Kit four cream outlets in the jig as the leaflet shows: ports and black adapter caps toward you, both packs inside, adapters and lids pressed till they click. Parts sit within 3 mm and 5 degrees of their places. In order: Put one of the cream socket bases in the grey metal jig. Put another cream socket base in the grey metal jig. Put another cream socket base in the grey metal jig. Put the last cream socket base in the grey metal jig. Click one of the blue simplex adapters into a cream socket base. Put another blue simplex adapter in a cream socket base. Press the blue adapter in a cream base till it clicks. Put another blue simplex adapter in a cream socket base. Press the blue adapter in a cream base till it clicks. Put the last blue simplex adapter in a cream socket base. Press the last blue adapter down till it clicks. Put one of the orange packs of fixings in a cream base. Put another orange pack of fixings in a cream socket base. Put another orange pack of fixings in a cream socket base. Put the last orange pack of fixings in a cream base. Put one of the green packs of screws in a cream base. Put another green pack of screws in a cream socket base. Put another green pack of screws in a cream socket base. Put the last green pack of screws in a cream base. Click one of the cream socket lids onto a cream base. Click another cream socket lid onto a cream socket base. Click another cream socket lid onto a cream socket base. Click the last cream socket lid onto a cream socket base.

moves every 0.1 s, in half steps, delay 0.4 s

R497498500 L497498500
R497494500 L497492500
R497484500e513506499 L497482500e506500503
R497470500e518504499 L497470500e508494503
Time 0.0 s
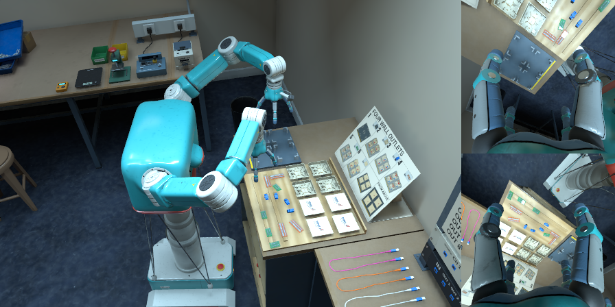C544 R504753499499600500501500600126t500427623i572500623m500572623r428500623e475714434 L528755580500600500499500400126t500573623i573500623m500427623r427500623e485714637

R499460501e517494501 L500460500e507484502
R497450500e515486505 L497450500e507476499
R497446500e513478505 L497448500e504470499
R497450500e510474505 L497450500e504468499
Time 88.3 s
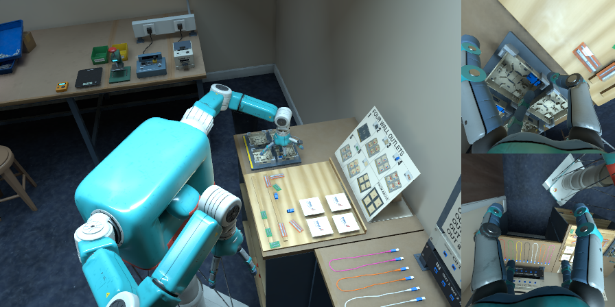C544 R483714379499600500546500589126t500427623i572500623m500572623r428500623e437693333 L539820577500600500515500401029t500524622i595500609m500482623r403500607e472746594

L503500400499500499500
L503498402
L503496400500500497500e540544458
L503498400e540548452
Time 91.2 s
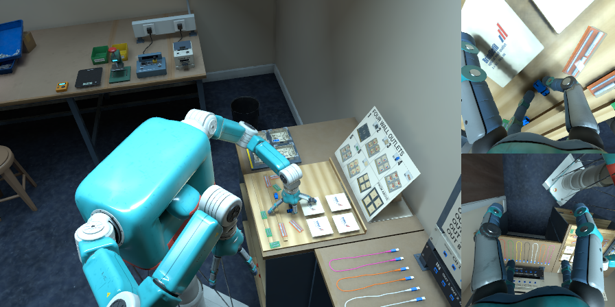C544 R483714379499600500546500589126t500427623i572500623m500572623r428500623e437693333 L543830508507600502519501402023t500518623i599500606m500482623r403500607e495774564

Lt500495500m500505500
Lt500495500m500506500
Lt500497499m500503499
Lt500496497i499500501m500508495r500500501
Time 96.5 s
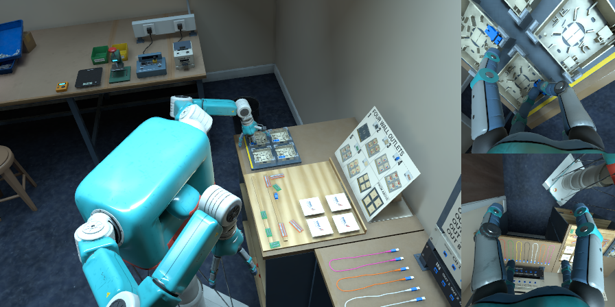C544 R483714379499600500546500589126t500427623i572500623m500572623r428500623e437693333 L508825611523597502515498401000t500507622i576500622m500494622r424500621e428752589

hold
L500500500
hold
hold
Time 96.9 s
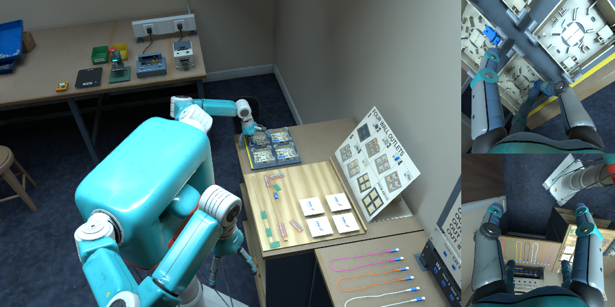C544 R483714379499600500546500589126t500427623i572500623m500572623r428500623e437693333 L508826610523597502515498401000t500507622i576500622m500494622r424500621e429752589

Lt500503499i506500497m500497500r493500497
Lt500504500i507500496r493500496
Lt500504500i507500496r493500496
Lt500505500i507500496m500497500r493500496
Lt500506501i507500496m500497500r493500496
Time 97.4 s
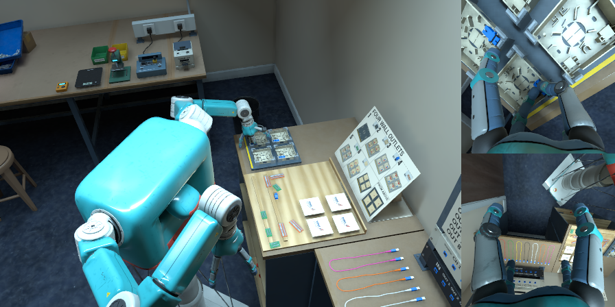C544 R483714379499600500546500589126t500427623i572500623m500572623r428500623e437693333 L508826610523597502515498401000t500507622i576500622m500494622r424500621e429752589

Lt500506502i507500496m500497500r493500496
Lt500509503i506500495m500497500r496500497
Lt500509502i505500496m500497500
Lt500503500i505500496m500496500r498500498
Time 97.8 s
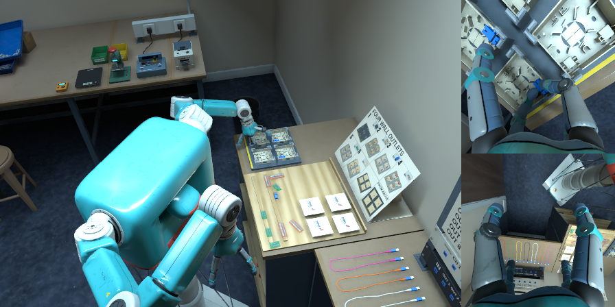C544 R483714379499600500546500589126t500427623i572500623m500572623r428500623e437693333 L508826610523597502515498401009t500513621i586500616m500490622r413500616e429752589

Lt500498500i506500495m500496501r497500498
Li505500495m500495501r497500497
Lt500498500i504500496r497500497
Lr495500495
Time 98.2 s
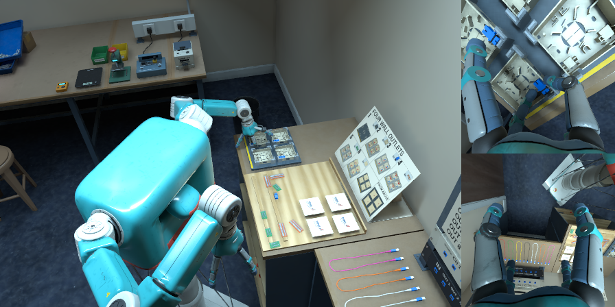C544 R483714379499600500546500589126t500427623i572500623m500572623r428500623e437693333 L508826610523597502515498401021t500522624i592500611m500487622r409500613e429752589

L500494500
L500490503500500503500
L497488508498500513500
L497490514497500524500
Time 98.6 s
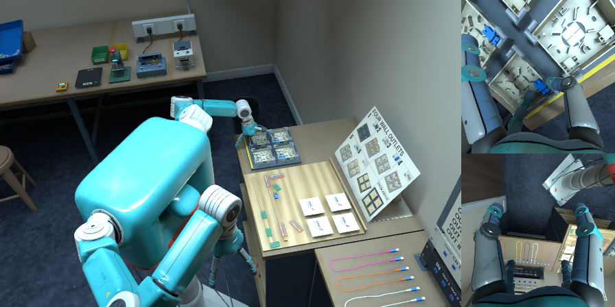C544 R483714379499600500546500589126t500427623i572500623m500572623r428500623e437693333 L508826610523597502515498401023t500519624i596500608m500482623r405500609e429752589

L498496515497502530500
L498502515499500528500
L498506510499500517500
L498508504500500506500
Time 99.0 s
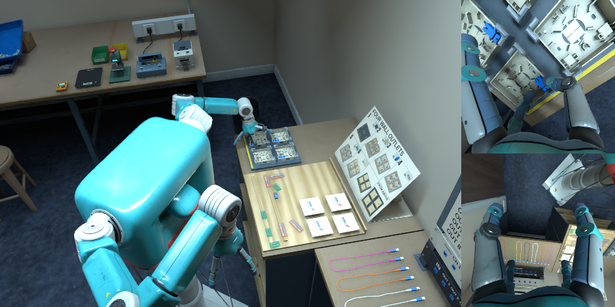C544 R483714379499600500546500589126t500427623i572500623m500572623r428500623e437693333 L507825612514599501515499401023t500519623i597500608m500482623r402500607e433750592

L497512500
L499516499
L499518501
L498520504
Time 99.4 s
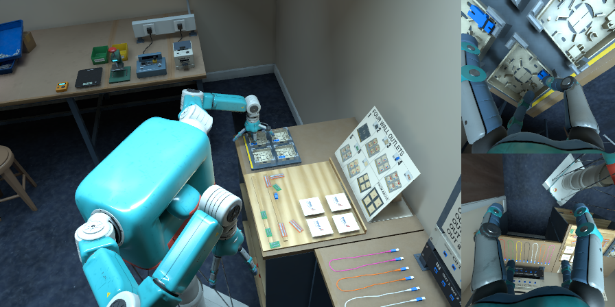C544 R483714379499600500546500589126t500427623i572500623m500572623r428500623e437693333 L507826614500600500515500401023t500519623i597500608m500482623r402500607e440748594

L497520506t500505503
L497520506t500507504
Lt500509505
Lt500511506
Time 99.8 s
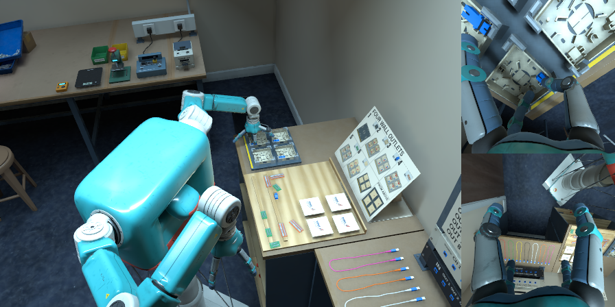C544 R483714379499600500546500589126t500427623i572500623m500572623r428500623e437693333 L507827613501600499515499401021t500516622i597500608m500482623r402500607e441749594

hold
Lt500511506
L498518504t500512506
L498502504t500513506e496506498
L499486501501496501500t500513505
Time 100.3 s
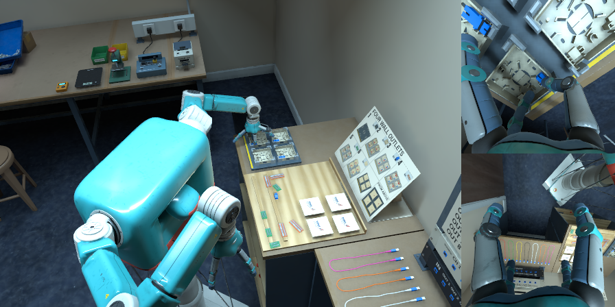C544 R483714378499600500546500589126t500427623i572500623m500572623r428500623e437693333 L507827614501600499515499401021t500516622i597500608m500482623r402500607e441749594

L502472487501484501500t500511502
L506464471503468500500t500501498
L512470451501450499500t500493496
L516482437500436500500t500491496
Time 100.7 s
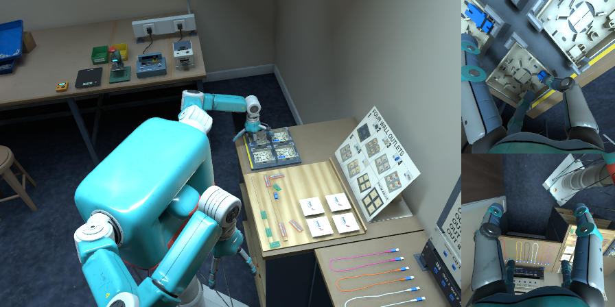C544 R483714379499600500546500589126t500427623i572500623m500572623r428500623e437693333 L507826614500600499515499401026t500521626i597500608m500482623r402500607e441749594

L520490430500428500500t500494498e499534484
L520496427500428500500t500497499
L519498426500426500500
L519498426499426501500t500499500
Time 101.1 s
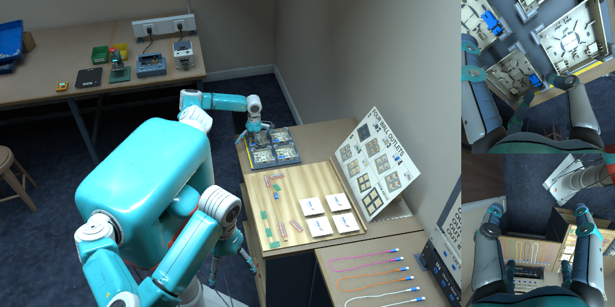C544 R483714379499600500546500589126t500427623i572500623m500572623r428500623e437693333 L509820606500600500543500410028t500523625i597500608m500482623r402500607e439748594

L519498426497426500500
L518498427500428500500e517556468
L518498427500428500500
L520498427500428500500
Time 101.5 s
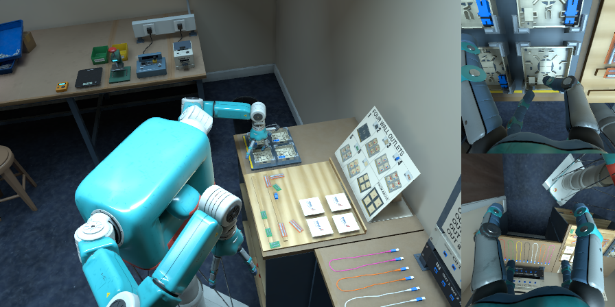C544 R483714379499600500546500589126t500427623i572500623m500572623r428500623e437693333 L513819590500600500584500446024t500519623i597500608m500482623r402500607e440756590

L520498427500428500500e531532477
L519500426499426501500e534512493
L518500427499428501500e537510493
L519498426500426500500e540512493
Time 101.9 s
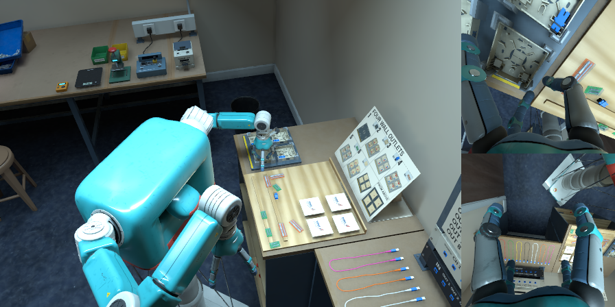C544 R483714379499600500546500589126t500427623i572500623m500572623r428500623e437693333 L518819572500600500600500504023t500518623i597500608m500482623r402500607e445770582

L519498426500426500500e545506496
L519498426499426501500e548504497
L519498426497428500500e553504493
L518500427499428499500e553504490
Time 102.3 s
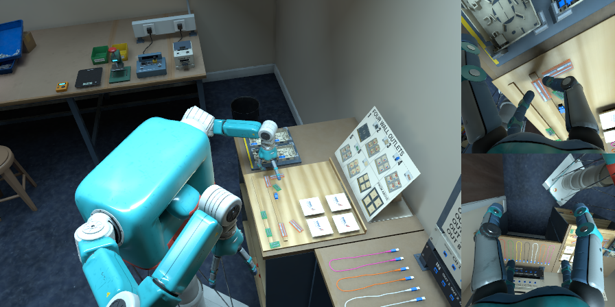C544 R483714379499600500546500589126t500427623i572500623m500572623r428500623e437693333 L522820556500600500583500556023t500518623i597500608m500482623r402500607e453773580

L516502434500426500500e552502488
L514504444499428501500e547500489
L510510461499442501500e532504490
L505514476500460500500e513512485
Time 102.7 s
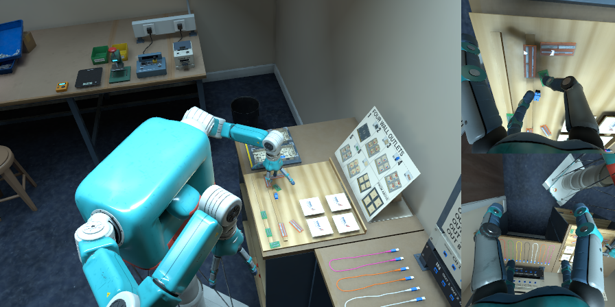C544 R483714379499600500546500589126t500427623i572500623m500572623r428500623e437693333 L526820539501600500542499591023t500518623i597500608m500482623r402500607e465774579

L502508487500478500500e503512489
hold
hold
L499498501
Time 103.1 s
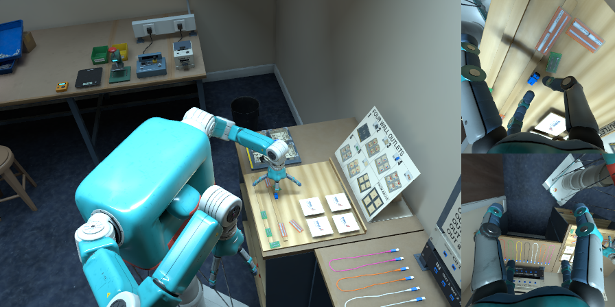C544 R483714379499600500546500589126t500427623i572500623m500572623r428500623e437693333 L528822530500600501500499600023t500518623i597500608m500482623r402500607e472775576

Lt500510500m500491500
hold
Lm500491500
hold
hold
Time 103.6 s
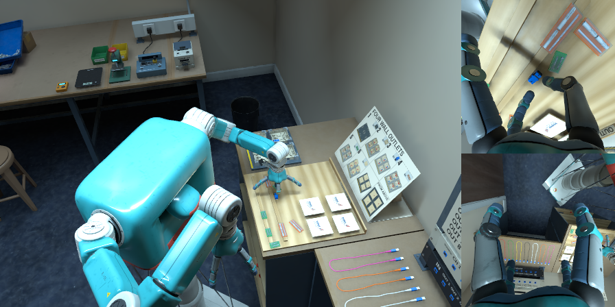C544 R483714379499600500546500589126t500427623i572500623m500572623r428500623e437693333 L529823530500600500496500600026t500520623i597500608m500481623r402500607e472776575

hold
hold
hold
hold
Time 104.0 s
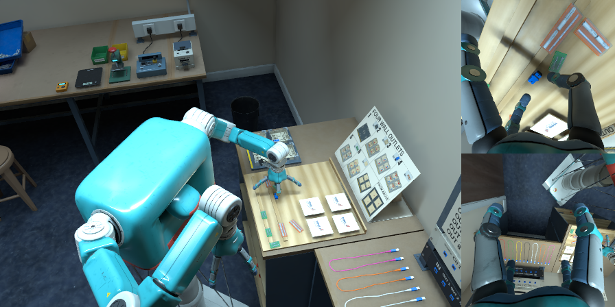C544 R483714379499600500546500589126t500427623i572500623m500572623r428500623e437693333 L529823530500600500496500600043t500528623i597500608m500472623r402500607e472776575

hold
L496502496
L492510491
L495518494
L497524500
L499522501
L497518500
L500512500
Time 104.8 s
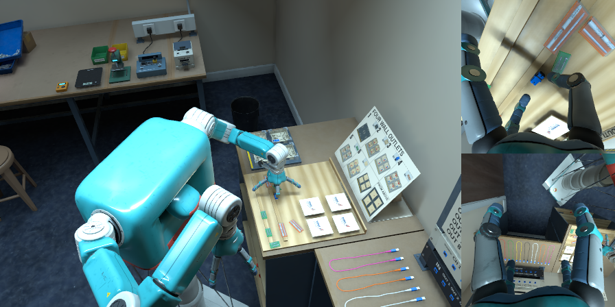C544 R483714379499600500546500589126t500427623i572500623m500572623r428500623e437693333 L528825528500600500496500600043t500528623i597500608m500472623r402500607e471777574

L500508500
hold
hold
hold
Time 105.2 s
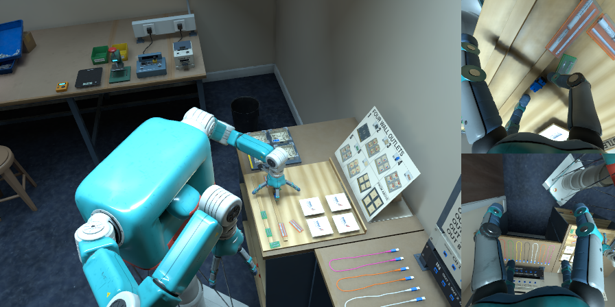C544 R483714379499600500546500589126t500427623i572500623m500572623r428500623e437693333 L528830529500600500496500600043t500528623i597500608m500472623r402500607e470778574

Lt500495500i500500501m500505500r501500502
hold
Lt500495500
Lt500495500m500505500
Lt500495500m500505500
Lt500495500m500505500
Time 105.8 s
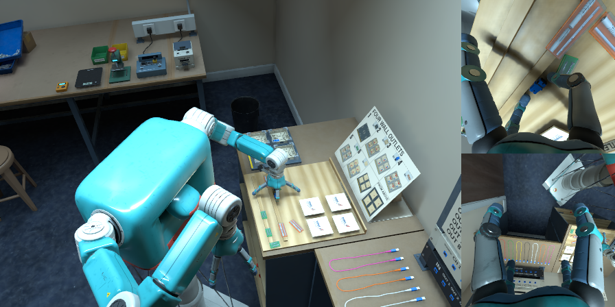C544 R483714379499600500546500589126t500427623i572500623m500572623r428500623e437693333 L528830529500600500496500600039t500526623i598500607m500474623r402500607e470778573

Lt500495500m500505500
Lt500498500m500501500
Lt500496498i499500501m500507497r501500501
Lt500494497i497500502m500509496r504500503
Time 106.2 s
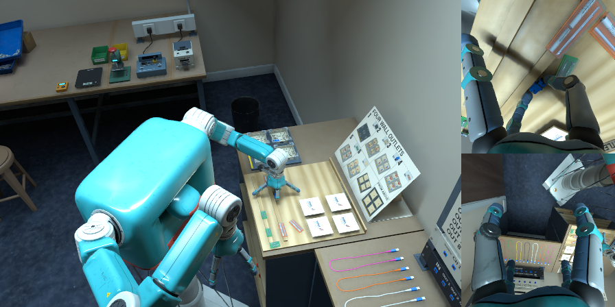C544 R483714379499600500546500589126t500427623i572500623m500572623r428500623e437693333 L528830529500600500496500600027t500520623i597500608m500479623r403500608e470778573

Lt500493497i496500503m500510496r504500504
Li496500503r505500504
L499496501t500496498i495500504m500508497r505500504
L499482501t500495498i495500504m500509496r505500504
L499468501500502500500t500494497i495500504m500510495r505500504
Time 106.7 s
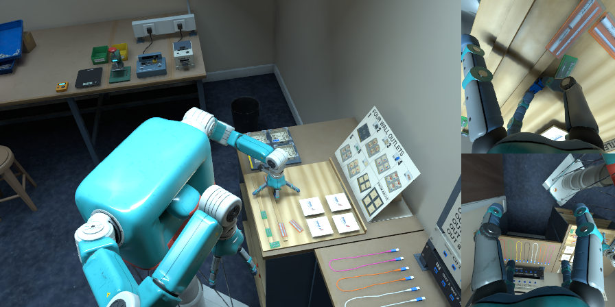C544 R483714379499600500546500589126t500427623i572500623m500572623r428500623e437693333 L528830528500600500496500600021t500517623i595500609m500482622r405500609e470778573

L500472500500516500500t500493496i494500504m500512494r505500503
L500486500500532500500t500492496i494500504m500513494r503500502
L500490500500552500500t500491495i495500503m500514493r502500501
L500490500500568500500i495500503r504500502
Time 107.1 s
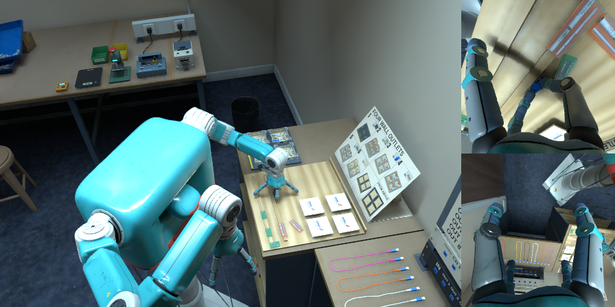C544 R483714379499600500546500589126t500427623i572500623m500572623r428500623e437693333 L528829529500600500496500600017t500515622i590500614m500484622r410500614e470778574

L499490501500574500500
L500490503500576500500i496500502r505500503
L501488501499576501500r505500503
L501488501499574501500
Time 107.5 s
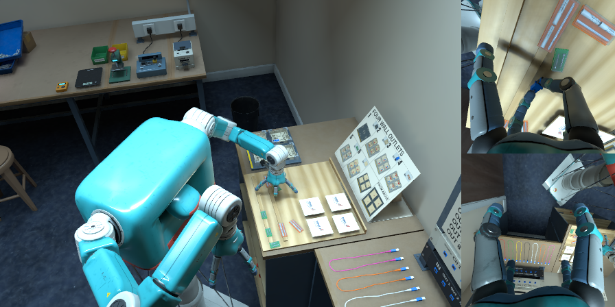C544 R483714379499600500546500589126t500427623i572500623m500572623r428500623e437693333 L528825529500600501520499598017t500515622i584500618m500484622r415500617e473774577

L503490503499574499500i497500501
L504490502499576499500
L504492502500576500500
L506492503500574500500
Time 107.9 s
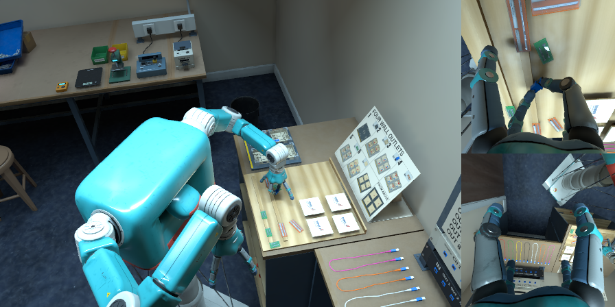C544 R483714379499600500546500589126t500427623i572500623m500572623r428500623e437693333 L528823529500600500575500566017t500515622i579500620m500484622r421500621e480763583

L505494506500574500500
L507494505499576499500
L507496505497576500500
L507496505500576500500
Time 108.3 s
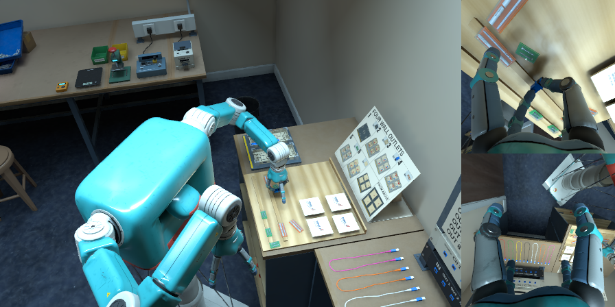C544 R483714379499600500546500589126t500427623i572500623m500572623r428500623e437693333 L529821529500600501598500522017t500515622i576500621m500484622r423500621e484757585

L507496505500574500500
L507496505500576500500
L505498506500576500500
L507498505499576499500
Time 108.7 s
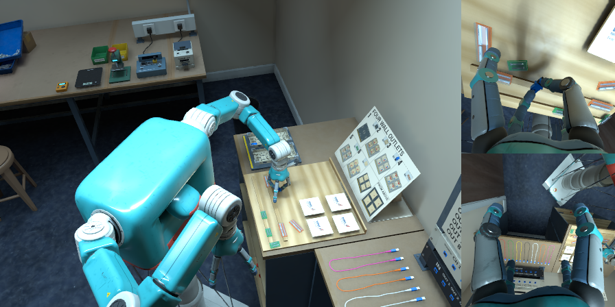C544 R483714379499600500546500589126t500427623i572500623m500572623r428500623e437693333 L531821530500600500591500459017t500515622i576500621m500484622r423500622e490748587

L507498505499574499500
L507500505500574500500e510486499
L507500505500576500500e509492498
L506500503500576500500
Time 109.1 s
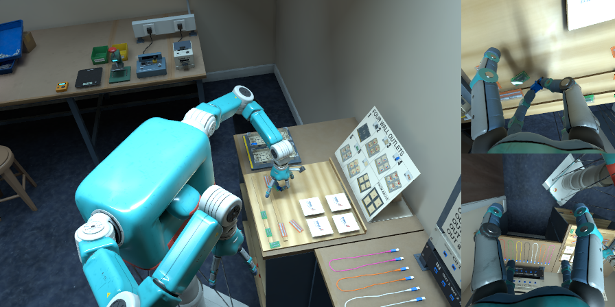C544 R483714379499600500546500589126t500427623i572500623m500572623r428500623e437693333 L533821531500600501554500416017t500515622i576500621m500484622r423500622e493743587

L504500504500576500500
L506502503500576500500
L504504504500576500500
L504504504499576499500
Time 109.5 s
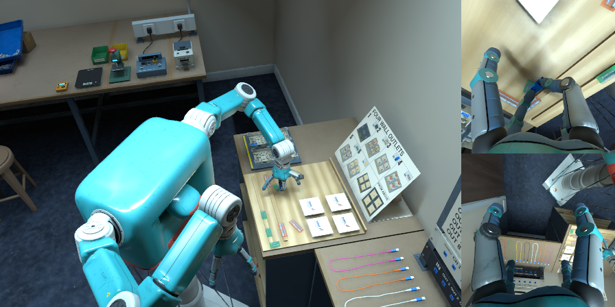C544 R483714379499600500546500589126t500427623i572500623m500572623r428500623e437693333 L534821532500600500500500400017t500515622i576500621m500484622r423500622e495740586

L503506503499576499500
L501506501500574500500
L500504500500576500500
L500504500500572500500
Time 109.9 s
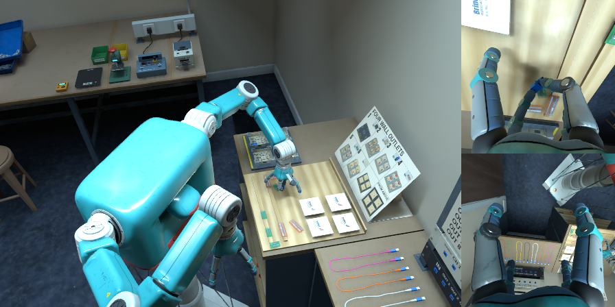C544 R483714379499600500546500589126t500427623i572500623m500572623r428500623e437693333 L535822533500600501446501416017t500515622i576500621m500484622r423500622e498737586

L500504500500560500500
L499502501500542500500
L499498501500522500500
L499498501
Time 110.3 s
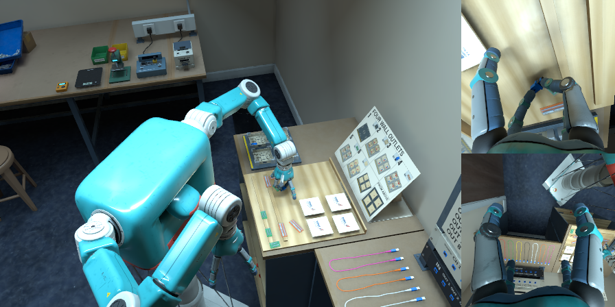C544 R483714379499600500546500589126t500427623i572500623m500572623r428500623e437693333 L536824533500600501409501459017t500515622i576500621m500484622r423500622e499736585

hold
L499498501500500500500
Li507500497r497500498
Li507500496r495500497
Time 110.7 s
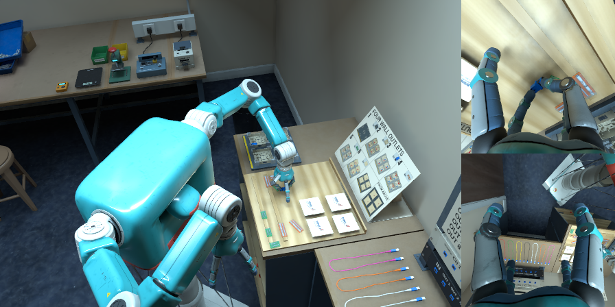C544 R483714379499600500546500589126t500427623i572500623m500572623r428500623e437693333 L536824533500600501401501484017t500515622i576500621m500484622r423500622e500735585

Li507500496r493500496
Li507500496r493500496
Li507500496r493500496
Li507500496r495500496
Li504500497
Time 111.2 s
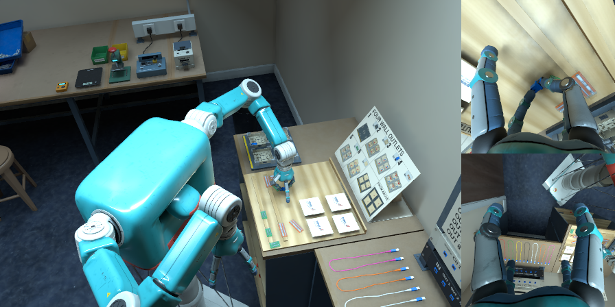C544 R483714379499600500546500589126t500427623i572500623m500572623r428500623e437693333 L536824533500600501401500484017t500515622i581500619m500484622r420500620e500735585

Lr498500498
hold
hold
L499514499
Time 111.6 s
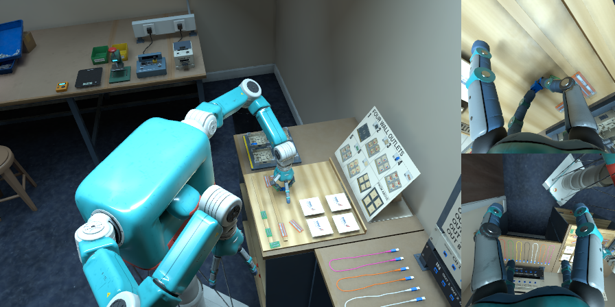C544 R483714379499600500546500589126t500427623i572500623m500572623r428500623e437693333 L536824533500600501401500484017t500515622i590500614m500484622r412500615e500735585

L499530499
L499524499
L500512500
hold
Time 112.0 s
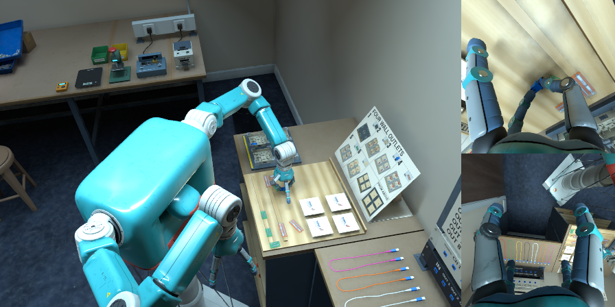C544 R483714379499600500546500589126t500427623i572500623m500572623r428500623e437693333 L536826533500600501401500484017t500515622i591500613m500484622r411500614e500737585

hold
hold
Lt500504499i504500497m500497500r494500495
hold
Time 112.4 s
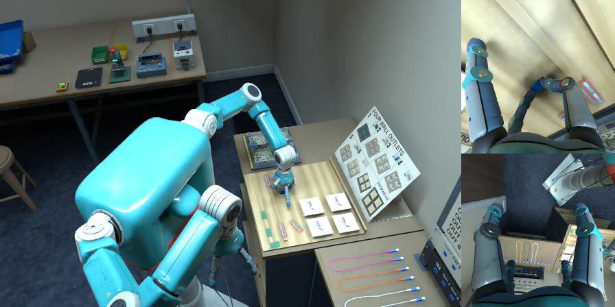C544 R483714379499600500546500589126t500427623i572500623m500572623r428500623e437693333 L536830533500600501401500484017t500515622i591500613m500484622r411500614e500740584

Lt500504499r494500495
Lt500506500i502500498m500497499r495500495
Lt500508501i502500498m500497499
Lt500508502i502500498m500496500
Lm500494502r498500499
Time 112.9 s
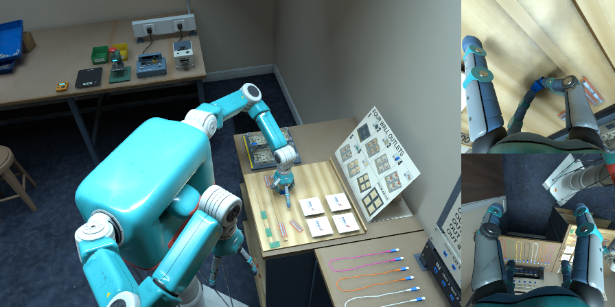C544 R483714379499600500546500589126t500427623i572500623m500572623r428500623e437693333 L536830533500600501401500484022t500518621i595500610m500483622r406500610e500740584

Lm500494502r498500499
Lm500494501r499500499
Lr499500499
Lm500497500r499500499
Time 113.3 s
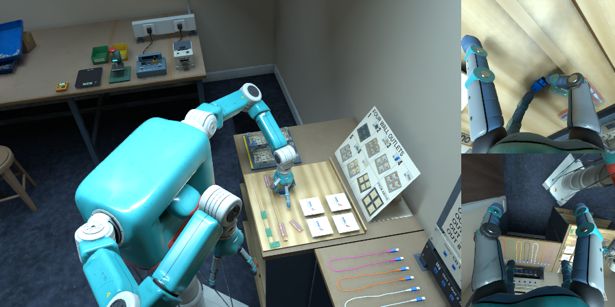C544 R483714379499600500546500589126t500427623i572500623m500572623r428500623e437693333 L536830533500600501401500484035t500527623i595500610m500478622r403500607e500740584

hold
L497494500
L497478500
L500464500500498500500
